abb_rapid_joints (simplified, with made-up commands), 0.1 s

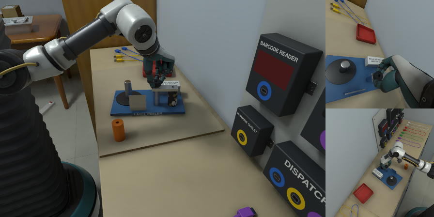R joints 28 19 87 38 -85 -32, 555 -297 116, 0 -1 -100, 83 56 -1, 23, tips 16 28 124, 24 65 125, 6 66 125, -9 41 57, -21 40 52. Torso joints 436. Base. Camera 311 -850 443, 36 73 -59, 90 -43 1
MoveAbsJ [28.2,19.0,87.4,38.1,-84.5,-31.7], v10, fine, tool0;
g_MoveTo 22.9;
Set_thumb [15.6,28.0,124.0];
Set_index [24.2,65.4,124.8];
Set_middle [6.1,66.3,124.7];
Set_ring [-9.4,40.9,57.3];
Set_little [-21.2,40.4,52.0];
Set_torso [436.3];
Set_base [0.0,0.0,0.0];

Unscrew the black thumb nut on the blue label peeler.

MoveAbsJ [38.0,20.6,72.3,51.1,-95.0,-60.7], v800, fine, tool0;
g_MoveTo 8.4;
Set_thumb [15.7,46.0,118.0];
Set_index [22.7,56.6,122.2];
Set_middle [5.9,57.8,121.7];
Set_ring [-10.4,41.8,56.6];
Set_little [-20.9,40.4,52.0];
Set_base [0.0,-0.2,0.0];
